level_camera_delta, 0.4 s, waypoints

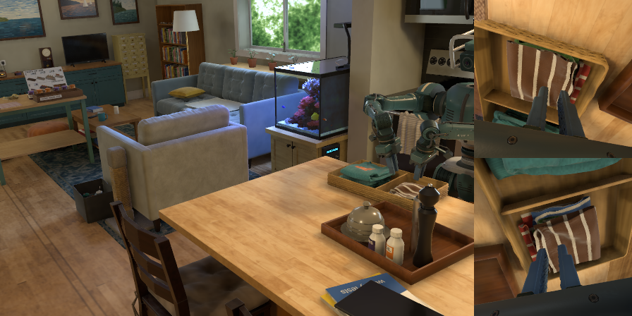R 604 711 1786, 25 97 -6, 75 -16 64, 15. L 676 712 1710, -2 96 26, -75 15 -64, 15. Base. Camera 843, -2 33 94, 100 5 0

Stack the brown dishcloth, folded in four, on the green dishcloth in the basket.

R520431540493499508500 L542430513493500508500 B500500500
